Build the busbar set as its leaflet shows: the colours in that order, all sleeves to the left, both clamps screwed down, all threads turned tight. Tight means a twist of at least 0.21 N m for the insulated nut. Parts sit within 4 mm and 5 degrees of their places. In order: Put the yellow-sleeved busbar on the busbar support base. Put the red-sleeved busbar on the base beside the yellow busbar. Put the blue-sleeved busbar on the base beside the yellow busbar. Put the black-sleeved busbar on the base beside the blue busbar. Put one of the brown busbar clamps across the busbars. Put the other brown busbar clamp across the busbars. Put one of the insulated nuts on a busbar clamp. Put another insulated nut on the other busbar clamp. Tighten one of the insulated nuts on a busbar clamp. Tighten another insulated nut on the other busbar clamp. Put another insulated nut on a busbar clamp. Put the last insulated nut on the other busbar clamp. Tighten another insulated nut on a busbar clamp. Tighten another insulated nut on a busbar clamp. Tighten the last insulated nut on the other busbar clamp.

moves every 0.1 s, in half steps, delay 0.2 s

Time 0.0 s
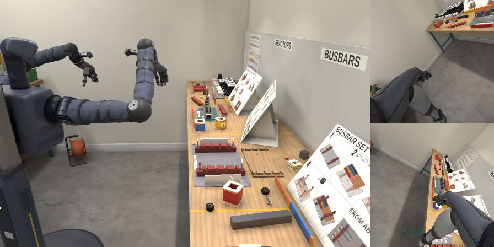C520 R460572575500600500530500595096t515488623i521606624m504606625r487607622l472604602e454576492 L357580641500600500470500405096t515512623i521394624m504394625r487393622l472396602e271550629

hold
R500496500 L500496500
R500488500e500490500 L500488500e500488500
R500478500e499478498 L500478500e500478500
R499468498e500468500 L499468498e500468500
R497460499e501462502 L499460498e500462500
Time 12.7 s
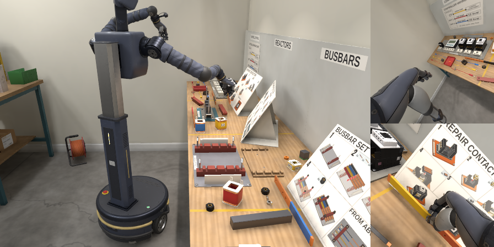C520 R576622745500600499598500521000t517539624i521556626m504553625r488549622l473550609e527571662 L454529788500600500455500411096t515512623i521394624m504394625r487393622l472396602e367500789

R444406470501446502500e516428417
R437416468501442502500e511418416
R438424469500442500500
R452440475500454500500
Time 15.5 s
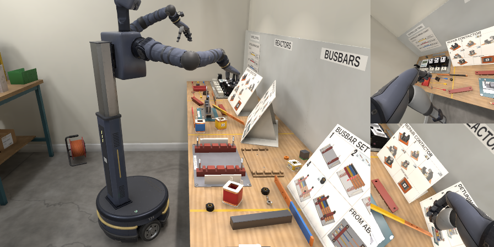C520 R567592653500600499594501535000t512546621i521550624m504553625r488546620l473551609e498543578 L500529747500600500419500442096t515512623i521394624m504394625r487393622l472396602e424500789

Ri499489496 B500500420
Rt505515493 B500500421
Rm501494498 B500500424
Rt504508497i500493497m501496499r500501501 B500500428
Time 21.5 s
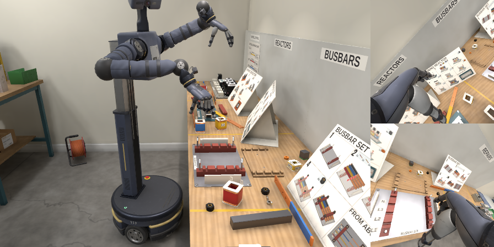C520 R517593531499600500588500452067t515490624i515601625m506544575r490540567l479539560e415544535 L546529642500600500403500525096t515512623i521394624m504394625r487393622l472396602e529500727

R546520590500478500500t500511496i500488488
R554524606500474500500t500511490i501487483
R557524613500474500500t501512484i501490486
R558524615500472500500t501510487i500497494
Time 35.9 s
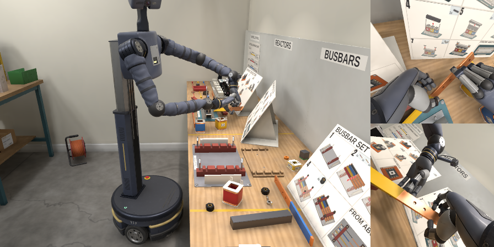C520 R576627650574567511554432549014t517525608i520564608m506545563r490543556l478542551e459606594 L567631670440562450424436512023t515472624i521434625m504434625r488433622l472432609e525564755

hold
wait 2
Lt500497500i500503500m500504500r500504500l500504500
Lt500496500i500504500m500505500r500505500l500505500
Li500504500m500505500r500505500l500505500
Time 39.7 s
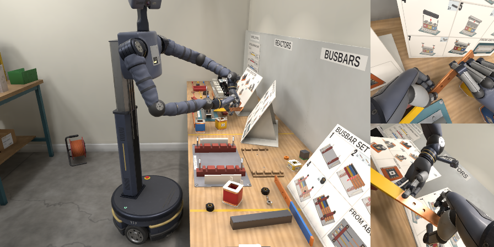C520 R576627650574567511554432549029t516517607i516577607m506543574r490541565l479539559e459606594 L567632669440562450424436512000t515460624i520443625m503447626r487450622l473450609e525564754

R486488497 Lt500482492i500512495m502510495
R474476493
R472466480
R481460465 Lt499488495i499508497m500508496r501503499
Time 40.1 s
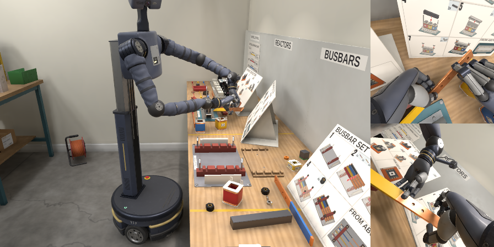C520 R574624650574567511554432549029t516517607i516577607m506544574r490541566l479539559e457606591 L567632669440562450424436512000t515460624i521443625m505447626r487450621l473450609e525564754

R489456455498500501500 Lt499487495
R496454452498498504500 Lt500484494i499509497r501504498
R505448451496494512500 L500498500t500482493i500511496m500509495
R513442448494492523500 Lt500481492m500510495
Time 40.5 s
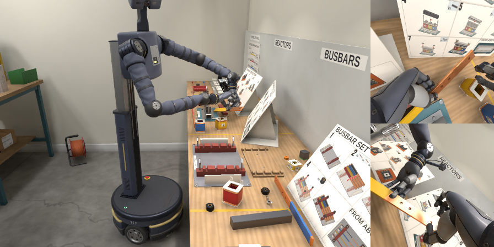C520 R571616642573567511555433550029t516517607i516577607m506544574r490541566l479539559e456602582 L567631669440562451424436512001t515461624i520443625m504447626r488450622l473450609e525564754

R518442452490490531500e573360407
R521444457489490537500e573348429
R520446462490490536500
R518450466492492532500
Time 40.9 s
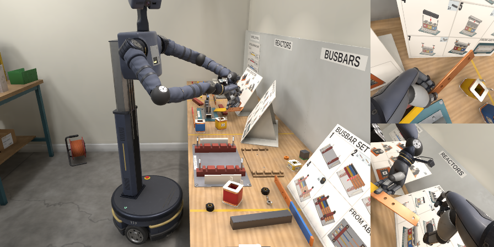C520 R574604630556582510564450559029t516517607i516577607m506544574r490541566l479539559e471572559 L567632669440562451424436512000t515461624i521443625m503447626r488450622l473450609e525564754

R512462475496496522500
R504480488498498511500
hold
hold
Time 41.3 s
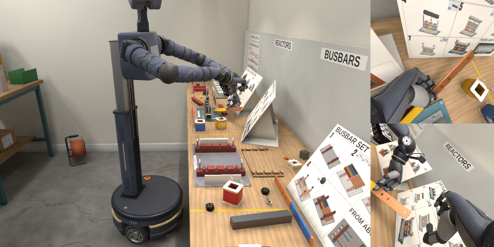C520 R577597625541591508568464563029t516517607i516577607m506544574r490541566l479539559e479551555 L567632669440562450424436512000t515461624i521443625m503447626r488450622l473450609e525564755

hold
L498482501502500499500
L498468501504502495500
L498466501507506486500
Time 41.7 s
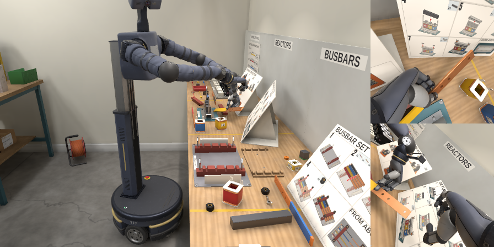C520 R577597625541591508568464563029t516517607i516577607m506544574r490541566l479539559e479551556 L567631669440563451424436512000t515461624i521443625m503447626r488450622l473450609e525564755

L495472503512512475500t500484493i499510496e506468513
L493478504518514469500t500482493i499511496e506466513
L492484503520514465500e506472508
L492488503521514464500e504476507
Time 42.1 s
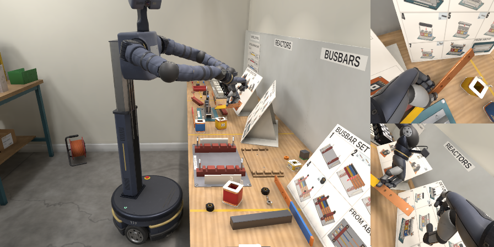C520 R577596625541591508568464563029t516517607i516577607m506544574r490541566l479539559e479551556 L566625670448576461415449513001t515461624i521444625m503447626r488450622l473450609e526558758

L492486506521512464500t500481492
L491488504523510463500
L489488502523508463500
L489488502524506464500
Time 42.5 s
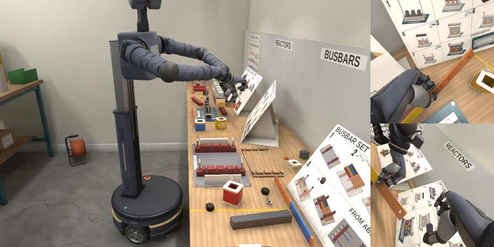C520 R577597625541591508568464563029t516517607i516577607m506544574r490541566l479539559e479551556 L565624672470593479405472514001t515461624i521444625m503447626r488450621l473450609e527554759

L491490504523504465500
L494490502519502470500
L496492501514502478500
L496494501508500487500
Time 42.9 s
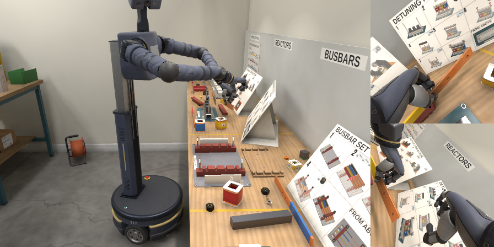C520 R577596625541591508568464563029t516517607i516577607m506544574r490541566l479539559e479551556 L565623673494600496401495515000t515461624i521444625m503447626r488450621l473450609e528553756

L497496502504500495500
hold
hold
L500496500
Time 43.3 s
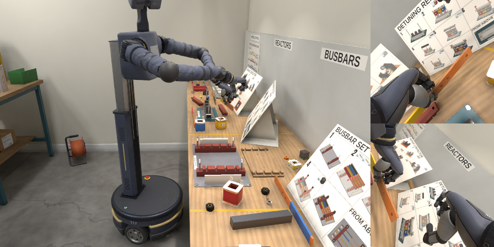C520 R577596625541591508568464563029t516517607i516577607m506544574r490541566l479539559e479551556 L564623673500600500401500515000t515461624i521444625m503448626r488451621l473450609e528554755

hold
L497492499m501509495r500502499
L491470497502504499500
L478444493502510499500e504470507
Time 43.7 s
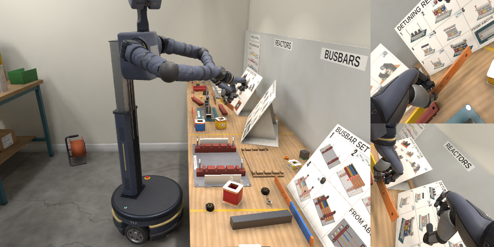C520 R577596625541591508568464563029t516517607i516577607m506544574r490541566l479539559e479551556 L564622673500600500401500515000t515461624i521444625m503448626r488451621l473450609e528554755

L450424483500524500500e503458512
L422414473501538502500e502458513
L408408468501546502500e502454511
L406408467501548502500e504448507
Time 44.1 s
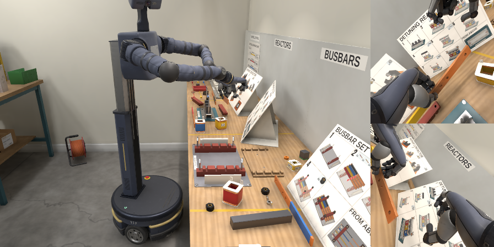C520 R577596625541591508568464563029t516517607i516577607m506544574r490541566l479539559e479551556 L554608670500600500405500532000t515461624i521444625m503448626r487451621l473450609e528546758

L408410468500546500500e505452497
L417418469500542500500e506460494
L437438478501532502500e505466487
L457460486501522502500e506476491
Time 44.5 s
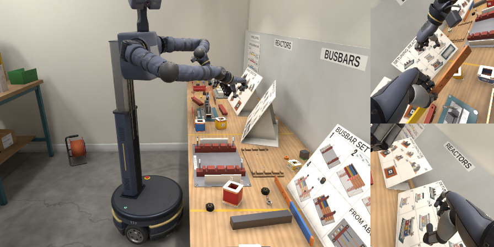C520 R576596625541591508568464563029t516517607i516577607m506544574r490541566l479539559e479551556 L537591663501600500419501559000t515461624i521444625m503448626r487451621l473450609e529539759

L477478491e503486493
L493488497500504500500e501492497
Le500498500
hold
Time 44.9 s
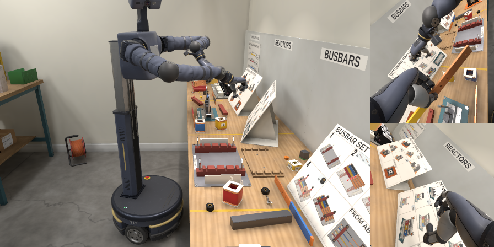C520 R576596625541591508568463563029t516517607i516577607m506544574r490541566l479539559e479551556 L529584661500600500428500570000t515461624i521444625m503448626r487451621l473450609e530533757

hold
Lt498481492m502510494
hold
hold
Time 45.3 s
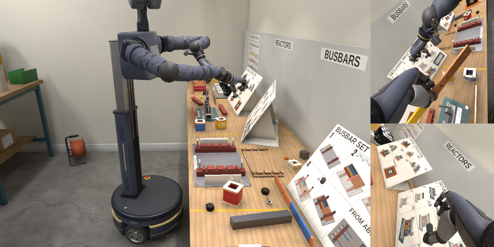C520 R576596625541591508568464563029t516517607i516577607m506544574r490541566l479539559e479551556 L529584661500600500429500570000t515461624i521444625m504448626r487451621l473450609e530533757

B500500501
Lm500509495 B500500506
L497496499 B500500512
B500500518
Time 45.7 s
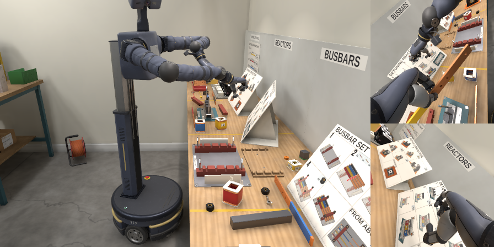C520 R577596625541591508568464563029t516517607i516577607m506544574r490541566l479539559e479551556 L529584661500600500428500570001t515461624i521444625m505448626r487451621l473450609e530533757

B500500524
R499498503 L499496503 B500500530
R499498503 B500500536
R499498503 B500500541
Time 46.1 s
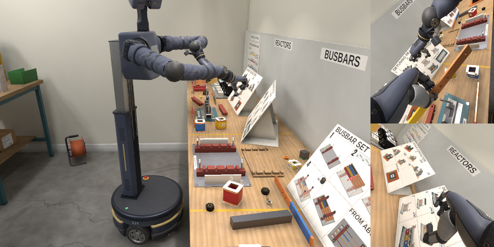C520 R580596637540591511563463568029t516517607i516577607m506544574r490541566l479539559e488551560 L529584669500600500423500564001t515461624i521444625m505448626r487451621l473450609e523533765

B500500546
B500500551
B500500556
L499496503 B500500560
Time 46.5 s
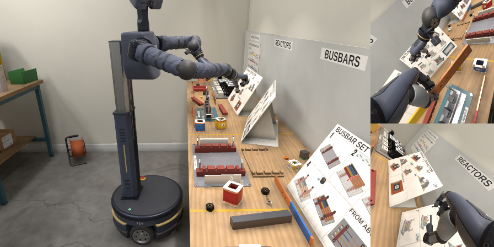C520 R584596659538591517553463576029t516517607i516577607m506544574r490541566l479539559e503551571 L529584684500600500415500553001t515461624i521444625m505448626r487451621l473450609e510533778

B500500564
R498498504 B500500568
B500500572
R498500501 B500500575
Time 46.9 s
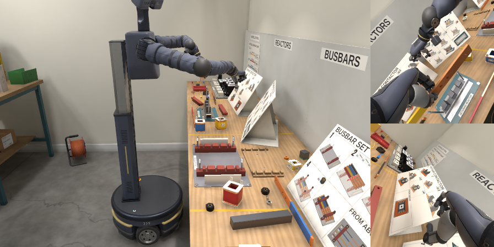C520 R584596687535591523540464584029t516517607i516577607m506544574r490541566l479539559e517551583 L526584702500600500407500538001t515461624i521444625m505448626r487451621l473450609e494533790

B500500577
L497496499 B500500579
B500500581
L497496499500498500500 B500500583
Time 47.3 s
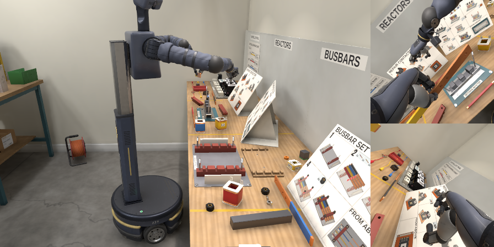C520 R575597729527591531516464592029t516517607i516577607m506544574r490541566l479539559e540551615 L516584728500600500401500512001t515461624i521444625m505448626r487451621l473450609e458533806

B500500584
B500500584
B500500584
B500500583
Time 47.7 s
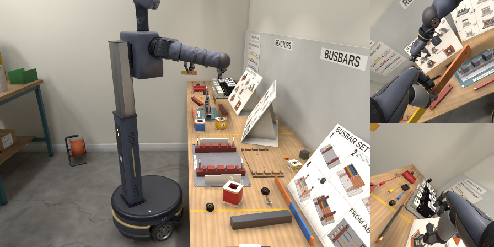C520 R559597762520591537495464593029t516517607i516577607m506544574r490541566l479539559e549551638 L501584748500600500401500489001t515461624i521444625m505448626r487451621l473450609e432534810

B500500583
B500500582
B500500580
B500500577
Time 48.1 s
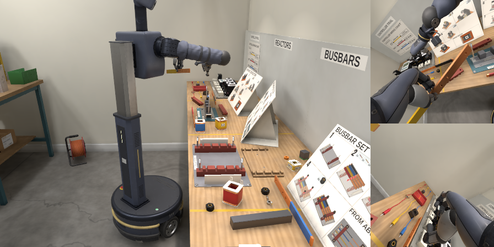C520 R533597794510591540472464589029t516517607i516577607m506544574r490541566l479539559e554551672 L480584765500600500407500464001t515461624i521444625m505448626r487451621l473450609e397534808

B500500574
B500500572
Lt499480492r500501500 B500500568
B500500564
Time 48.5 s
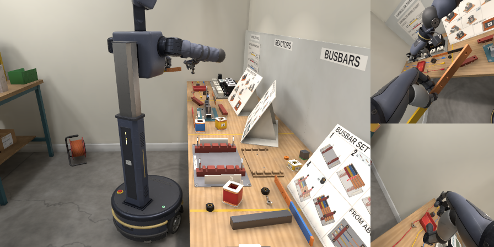C520 R498596818499591542449464578029t516517607i516577607m506544574r490541566l479539559e549551710 L455584777500600500419500441001t515461624i521444625m505448626r487451621l473450609e360534795

R501498497 B500500560
B500500556
Lr501503499 B500500551
B500500546
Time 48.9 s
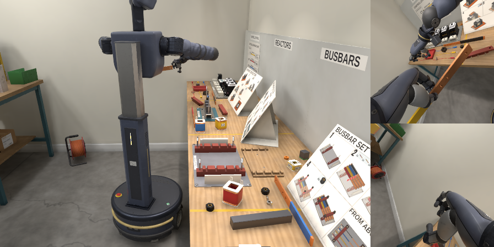C520 R470596830491591541436464567029t516517607i516577607m506544574r490541566l479539559e541551734 L435584781500600500432500427001t515461624i521444625m505448626r487450622l473450609e338534781

B500500541
L503496498 B500500536
R503500498 B500500530
B500500524
